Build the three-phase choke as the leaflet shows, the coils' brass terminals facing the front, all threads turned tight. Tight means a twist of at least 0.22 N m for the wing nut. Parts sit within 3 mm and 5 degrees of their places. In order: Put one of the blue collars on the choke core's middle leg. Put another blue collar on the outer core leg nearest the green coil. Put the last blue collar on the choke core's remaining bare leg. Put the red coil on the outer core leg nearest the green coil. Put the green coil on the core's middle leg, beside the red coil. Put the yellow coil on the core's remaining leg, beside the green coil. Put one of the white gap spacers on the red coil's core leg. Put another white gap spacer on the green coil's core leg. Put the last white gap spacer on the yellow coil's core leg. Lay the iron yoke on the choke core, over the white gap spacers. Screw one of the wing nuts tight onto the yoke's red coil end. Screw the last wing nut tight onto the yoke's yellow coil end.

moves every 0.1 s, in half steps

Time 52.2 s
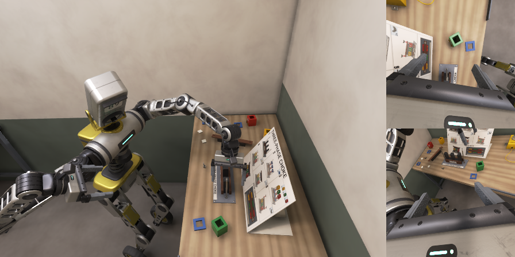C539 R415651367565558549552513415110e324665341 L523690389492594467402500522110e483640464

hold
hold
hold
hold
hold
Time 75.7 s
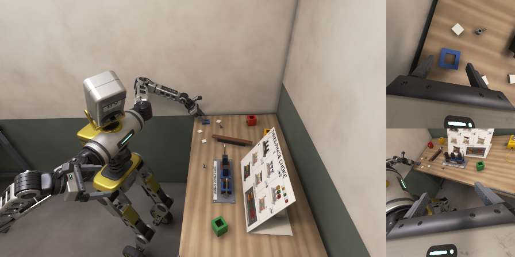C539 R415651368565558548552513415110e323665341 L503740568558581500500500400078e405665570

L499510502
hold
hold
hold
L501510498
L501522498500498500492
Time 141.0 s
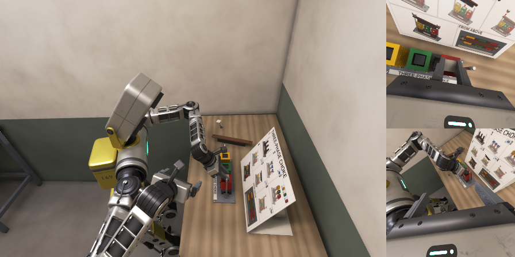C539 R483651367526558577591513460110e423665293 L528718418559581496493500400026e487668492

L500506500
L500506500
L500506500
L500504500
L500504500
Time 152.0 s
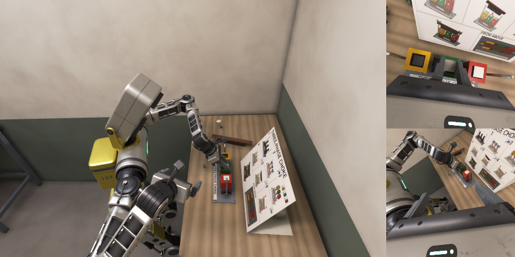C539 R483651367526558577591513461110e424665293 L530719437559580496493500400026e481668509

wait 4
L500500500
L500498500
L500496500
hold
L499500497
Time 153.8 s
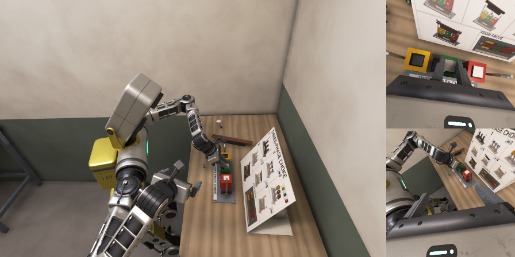C539 R483651367526558577591513460110e424665293 L530719436559581495493499400026e481668509

L499498502
L501496503
hold
L501500503
L500504500
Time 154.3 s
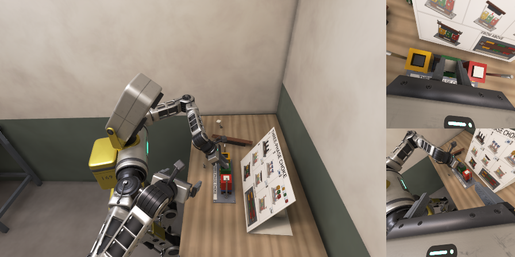C539 R483651367526558577591513460110e424665293 L530718437559581496493500400026e481668509

L500506500
L500506500
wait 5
L500502500
L500498500
L499496502
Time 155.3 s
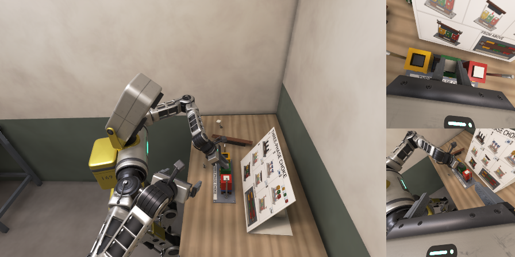C539 R483651367526558577591513460110e424665293 L530719437559581496493500400026e481668509

hold
L497500501
L498504499
L500506500e502496501
L500506500
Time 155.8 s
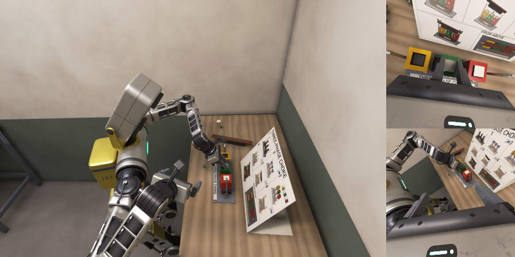C539 R483651367526558577591513460110e423665293 L529719437559581496493500400026e481667509

hold
L500502500
hold
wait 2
L500500500500500500510
L500500500500500500509
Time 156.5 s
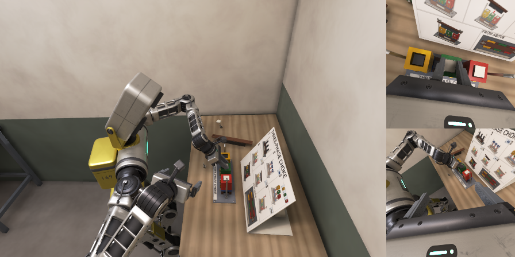C539 R483651367526558577591513460110e423665293 L529719437559581496493500400028e481667509

hold
hold
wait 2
L487486502
L474472511500498500500
L465474542501490498500
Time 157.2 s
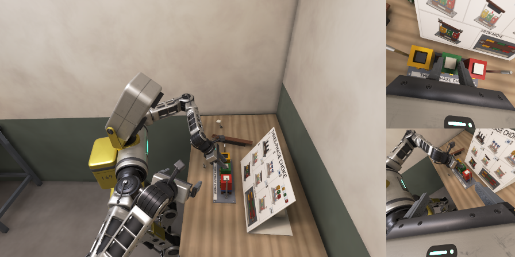C539 R483651367526558577591513461110e423665293 L526717438559581496494500400035e480666511

L465488576501482498517
L470502600498476499500
L474512609498472499500e446504573
Re500500500 L475516612501472498500e441502566
L473516611503472499500e436504565
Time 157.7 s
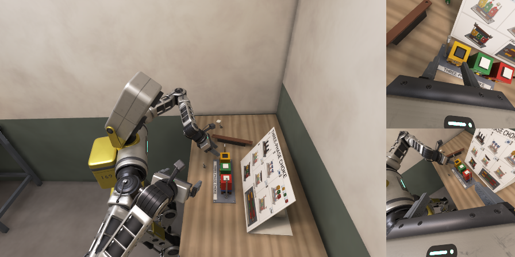C539 R483651367526558577591512460110e423664293 L518717464560580509515499401052e467666528

L472516613501472498500e429508562
L476516614501470498500e425506557
L485516615501470498500e426506548
L497516613503472499500e429508541
L511512613503472499500e439504532
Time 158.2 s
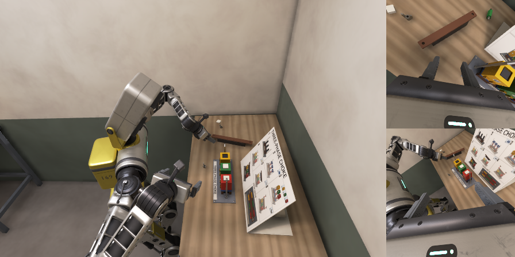C539 R483651367526558577591513461110e423665293 L514721495556579525541500409052e447668543

L517512614501472498500e450502520
L520512614501472498500e456502517
L517512614501472498500e464504512
L518512613501470498500e472502510
L518512613503472499500e484502505
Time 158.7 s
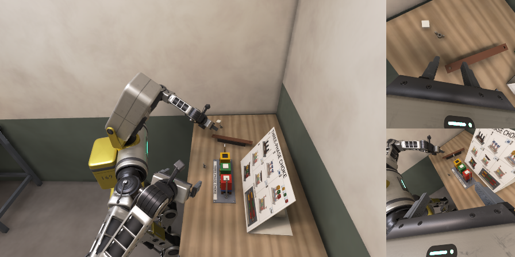C539 R483651367526558577591513460110e423665293 L518725526549578540564499423052e436669548

L518512613503472499500e489502503
L518512613501472498500e495502502
L520514612501472498500
L521522607503476499500
L527540588503484499500
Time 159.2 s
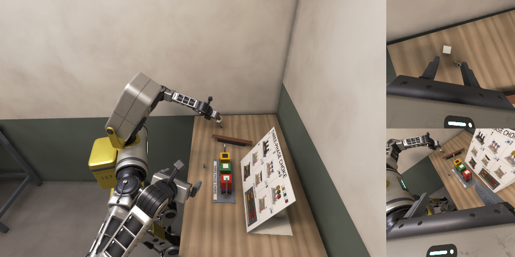C539 R483651367526558577591513460110e423665293 L524729556537577552581500442052e436670548

L533556568
L529556546501498498500
L520542529
L511522513
L505506503
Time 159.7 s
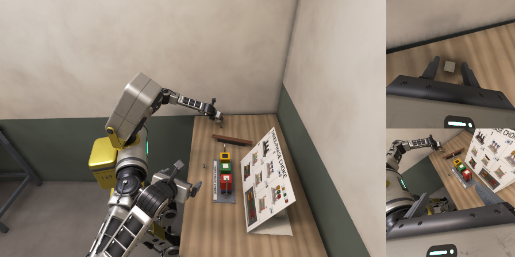C539 R483651367526558577591513460110e423665293 L530740568536576554583500445052e442674545

hold
hold
hold
L501510498
L501520498500500500492
L503524499
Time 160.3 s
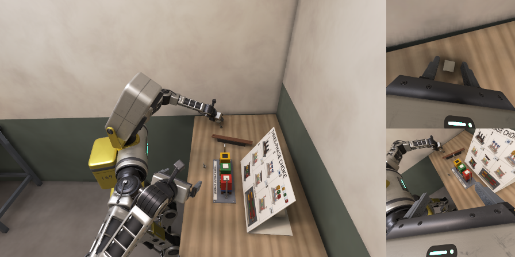C539 R483651367526558577591513460110e423665293 L530742568536576554583500444044e443675544

L503522499
L501514498
hold
hold
L500500500499500502460
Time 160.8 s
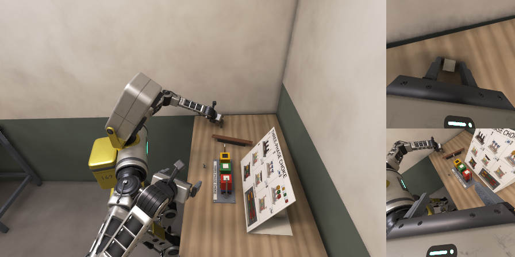C539 R483651367526558577591513460110e423665293 L531745568536576554583500444044e444676544

L500500500499500502460
L500498500500500500473
hold
hold
hold
L492486489
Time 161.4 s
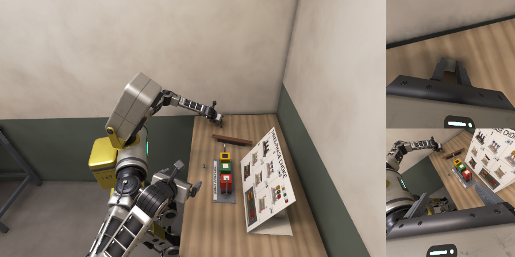C539 R483651367526558577591513460110e423665293 L531745568536577553583500444026e444676544

L485470473500502500500
L481452451500506500500e477472512
L480444432500512500500
L482442417500518500500
L486444405500522500500
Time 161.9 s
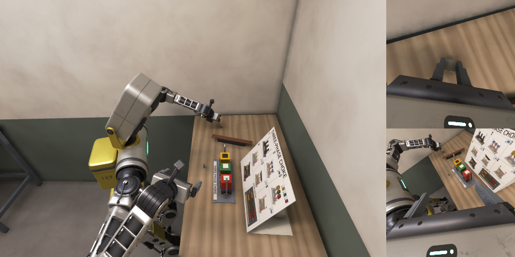C539 R483651367526558577591513461110e423665293 L526733553541576550578500437026e437671547

L493448400500526500500
L496454395499530502500
L499456394499532502500
L498460392500534500500e515486497
L499464390500534500500e520484493
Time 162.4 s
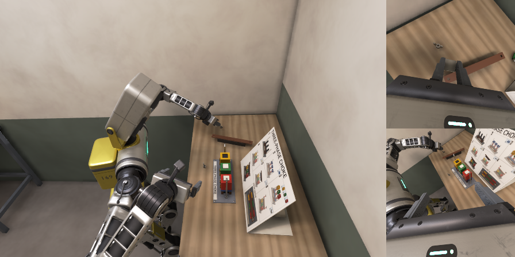C539 R483651367526558577591513460110e423665293 L524720525553576537558500418026e438668547

L497470389500534500500e529488489
L498476387500534500500e536490485
L497482386499534502500
L498488384499532502500
L498494384498532499500
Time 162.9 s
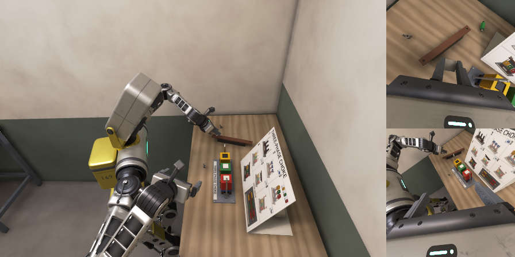C539 R483651367526558577591513460110e423665293 L524714494561577519530500405026e448665542

L496500383498534499500e555496466
L495502385500534500500e559494459
L496502388500532500500e559498455
L495504397498528499500e552504460
Re503502499 L497502418498522499500e540500465
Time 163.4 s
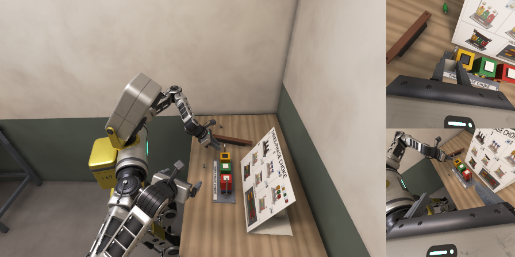C539 R483651367526558577591513460110e423664293 L522714464565576501501500400026e463665532

L497502443500516500500
L499502472
L500498491500504500500
hold
L499500502
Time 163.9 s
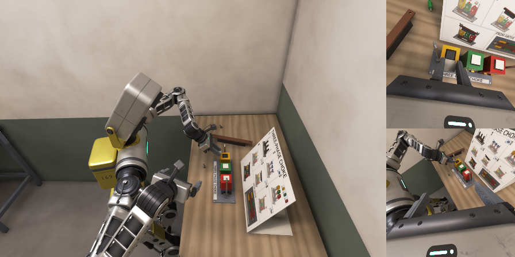C539 R483651367526558577591512461110e423665293 L522715456564576495493500400026e467665528

hold
hold
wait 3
L510502499
L519504499
L529508498500498500500
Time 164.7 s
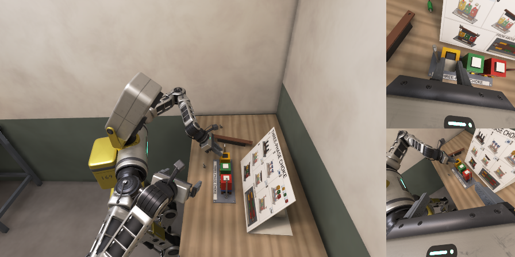C539 R483651367526558577591513460110e423665293 L525715456564576496493500400026e468665528

L533508498
L530508499
L521506500498500499500
L512506500
L504506500
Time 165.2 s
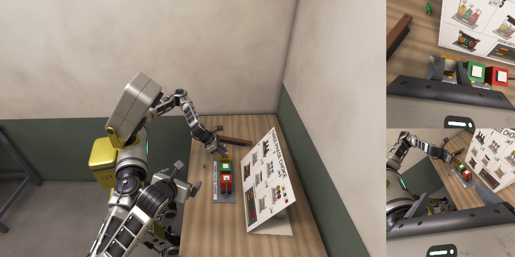C539 R483651367526558577591513460110e423665293 L530717456565576495494499400026e470667526

L500506500
L500506500
L500506500
L500506500
L500506500
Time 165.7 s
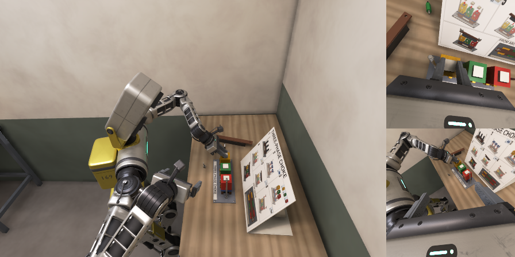C539 R483651367526558577591513460110e423665293 L530719456565576496494499400026e470668525

L500506500
hold
hold
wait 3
L500500500500500500510
L500500500499500502509
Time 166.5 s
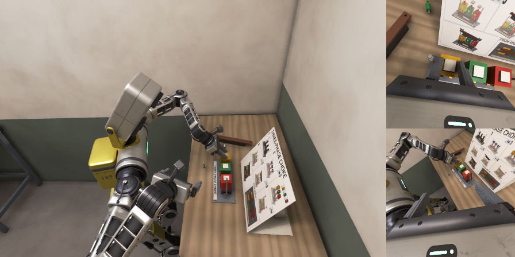C539 R483651367526558577591513460110e423665293 L530719456565576496494500400036e470668525

hold
L500502500500500500500
hold
hold
L493484501
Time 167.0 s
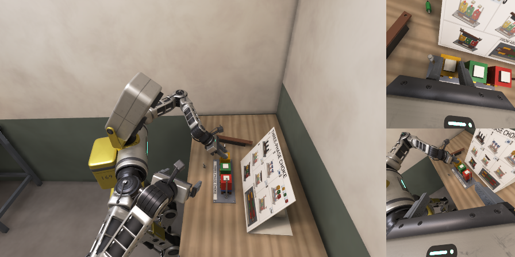C539 R483651367526558577591513460110e423665293 L530719456564576496494500400035e470668525

L483464502
L474440502e489464512
L467434507e484456512
L469460531500504500500
L476502560501510503517
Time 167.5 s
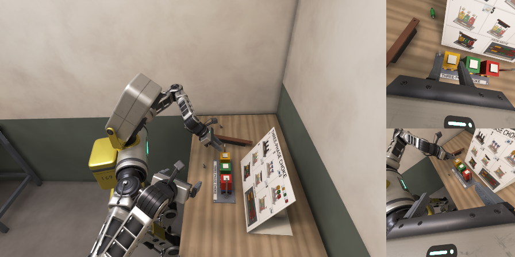C539 R483651367526558577591513461110e424665293 L523707460564576494491499400040e465661530

L487538577501512503500
L495558579500512500500
L514560578500512500500
L532552579500512500500e447514530
L546544578500512500500
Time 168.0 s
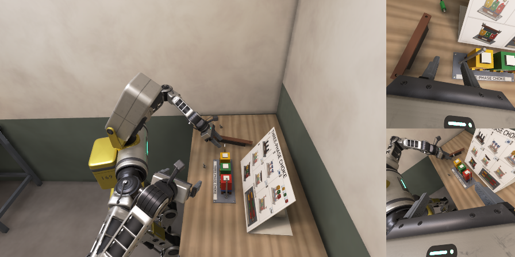C539 R483651367526558577591513460110e424665293 L526721482563577487480500402052e447667543

L555538578500512500500
L558538578501512503500
L559536576502512501500
L555534569500512500500
L549532564500512500500
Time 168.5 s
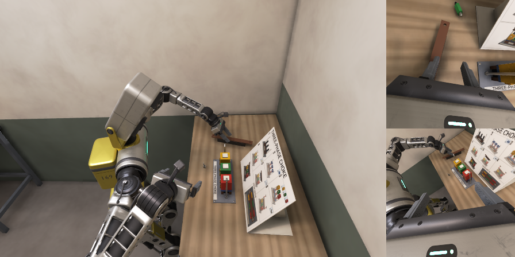C539 R483651367526558577591513460110e423665293 L542731502560578480469499405052e445670544

L540526552502510501500
L528516536503506499500
L513508518
hold
L502500501500500500500
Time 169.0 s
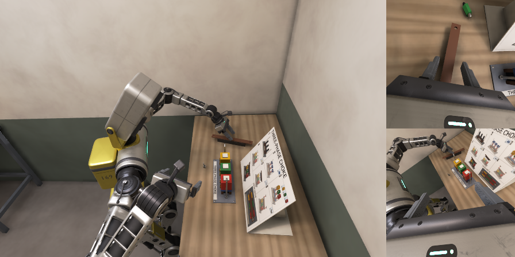C539 R483651367526558577591513460110e423665293 L547734509559578478466500406052e448672542

hold
L500500500
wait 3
L500510500
L500524500
L501536498
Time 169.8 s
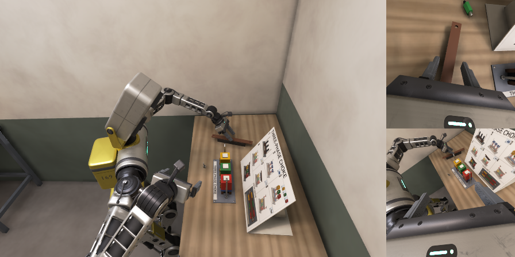C539 R483651367526558577591513461110e423665293 L547736509559578478466500406052e449673542

L503540499500502500492
L502536501e510508494
L500528500
L500514500
L500506500
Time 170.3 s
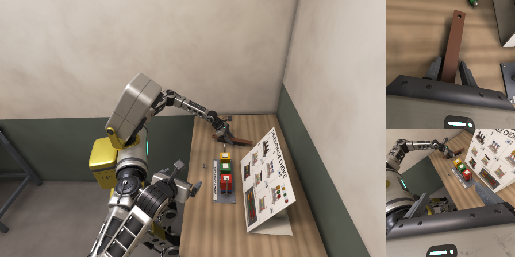C539 R483651367526558577591513460110e424665293 L547745509559578478465500406044e451675541

hold
L500500500500500500460
L500500500500500500460
L500500500500498500460
hold
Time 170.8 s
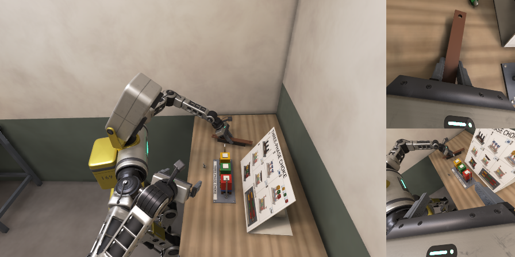C539 R483651367526558577591513461110e424665293 L547745509559578478465500406028e451675541

hold
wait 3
L499482497500502500500
L499460493500504500500
L501428478498514499500
L502402463498524495500
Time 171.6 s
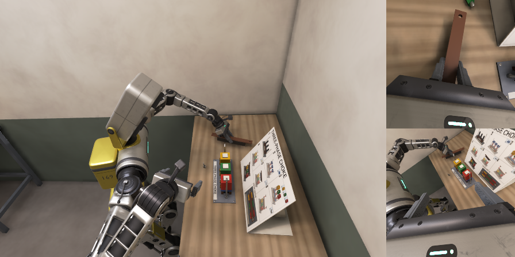C539 R483651367525558577591513460110e424665293 L546739507556579476461499408028e450673541

L495396451498530495500
L495406447497534496500
L495418443497536496500
L496428441500536496500
L495432443500536496500
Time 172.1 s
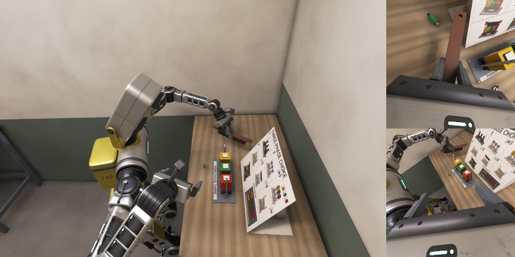C539 R483651367525558577591513461110e424665293 L545720493546578459434499425028e452669540

L493436442499536497500
L491442442498536499500
L490448440498536499500
L490452440499536497500e534486475
L489454437499536497500e532488474
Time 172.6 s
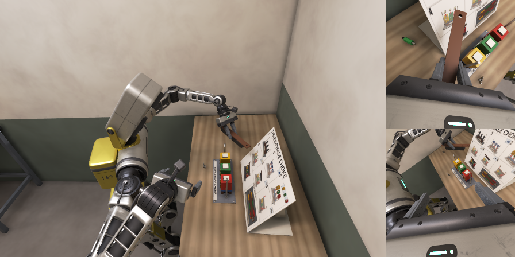C539 R483651367525558577591513460110e424665293 L543707477529578445412499452028e460666535

L488458434498536499500e535488469
L489464432498536499500e541490463
L489468432498536499500e540494460
L488474427498536499500e540498456
L485486419498536499500e541498450
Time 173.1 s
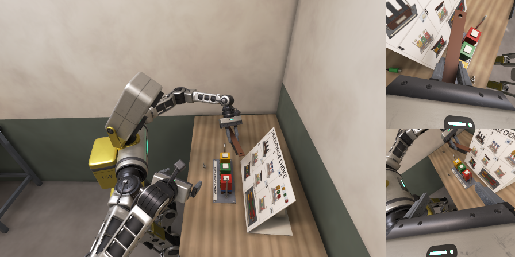C539 R483651367526558577591513460110e423665293 L540700458509578438401499485028e471664524

L487498413498534499500e543500444
Re500500500 L488516414498526499500e535510449
L490530423498518499500e530518455
L492532445e519516469
L496526466498502499500e510516482
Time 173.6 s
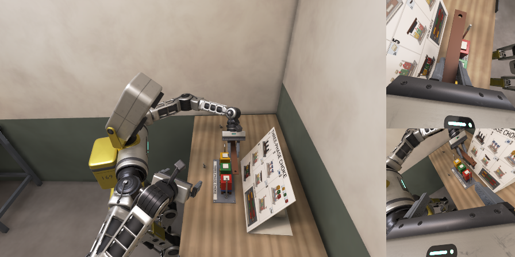C539 R483651367525558577591513460110e423665293 L537706436495578437400500507028e480667511

L499512486e508506490
Le504496497
hold
hold
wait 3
L497490501
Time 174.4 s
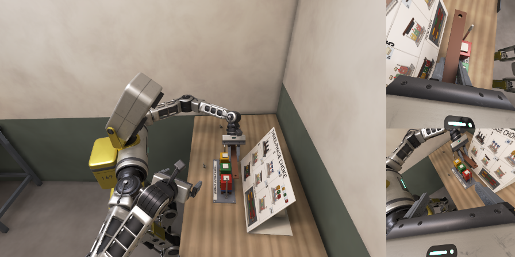C539 R483651367525558577591513460110e423665293 L537709434496578437400500507028e480668510

L496490503
hold
hold
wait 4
L490494501
L479494500
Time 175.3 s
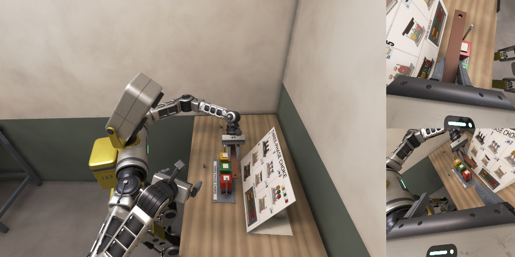C539 R483651367525558577591513460110e423665293 L536709435496578437400500507028e480668511

L470498501
L464498503
L464500503500500500500
L470498501
L481500501
